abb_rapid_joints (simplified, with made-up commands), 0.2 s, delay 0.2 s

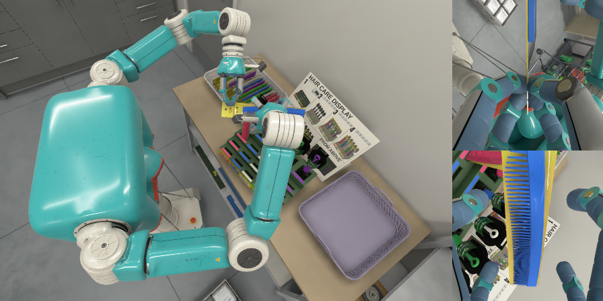R joints 81 27 -23 88 81 -93 41, 498 -5 466, 22 68 -70, 81 28 52, 87, tips 0 -50 123, 50 0 123, 0 50 123, -51 0 123. L joints 86 53 -45 95 -52 81 10, 409 70 453, -18 -69 -70, 57 -66 50, 0, tips 0 6 122, 6 0 123, 0 -6 122, -6 0 123. Torso joints 504. Base. Camera 276 -353 981, 14 44 -89, 97 -23 4
T_ROB_R: MoveAbsJ [81.1,26.7,-22.7,88.2,81.2,-92.6,40.7], v10, fine, tool0;
T_ROB_R: g_MoveTo 87.4;
T_ROB_R: Set_thumb [0.0,-50.4,122.9];
T_ROB_R: Set_index [50.4,0.0,123.3];
T_ROB_R: Set_middle [0.0,50.3,123.0];
T_ROB_R: Set_ring [-50.6,0.0,123.2];
T_ROB_L: MoveAbsJ [86.3,52.6,-45.4,95.2,-52.2,80.9,9.7], v10, fine, tool0;
T_ROB_L: g_MoveTo 0.0;
T_ROB_L: Set_thumb [0.0,5.9,122.1];
T_ROB_L: Set_index [6.1,0.0,122.6];
T_ROB_L: Set_middle [0.0,-6.1,122.4];
T_ROB_L: Set_ring [-6.0,0.0,122.5];
Set_torso [503.8];
Set_base [0.0,0.0,0.0];

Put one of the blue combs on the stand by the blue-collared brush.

T_ROB_R: MoveAbsJ [80.1,24.0,-25.0,87.1,78.7,-90.3,41.9], v80, fine, tool0;
T_ROB_R: g_MoveTo 86.1;
T_ROB_R: Set_thumb [0.0,-48.0,122.9];
T_ROB_R: Set_index [48.5,0.0,123.3];
T_ROB_R: Set_middle [0.0,48.5,123.0];
T_ROB_R: Set_ring [-48.8,0.0,123.2];
T_ROB_L: MoveAbsJ [86.3,52.7,-45.3,95.2,-52.2,80.8,9.7], v10, fine, tool0;
T_ROB_L: Set_thumb [0.0,-13.2,108.0];
T_ROB_L: Set_index [-22.9,1.0,99.5];
T_ROB_L: Set_middle [1.0,21.9,99.3];
T_ROB_L: Set_ring [22.0,1.0,98.5];
Set_base [-0.1,0.0,0.0];
